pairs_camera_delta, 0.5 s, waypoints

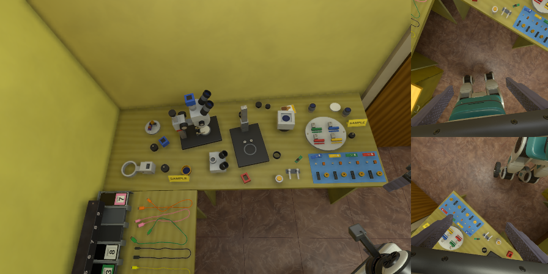R 619 115 747, 15 45 88, -80 58 -15, 128. L 376 343 619, 15 45 88, 80 -58 15, 128. Base. Camera 1240, -16 -45 -88

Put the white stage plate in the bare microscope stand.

R: position x=-1 y=-1 z=+1 rotation rx=-0.1 ry=+0.2 rz=-0.1 | L: position x=-1 y=-1 z=+1 rotation rx=-0.1 ry=+0.2 rz=-0.1 | base forward=+59 left=-1 turn_left=-1.4
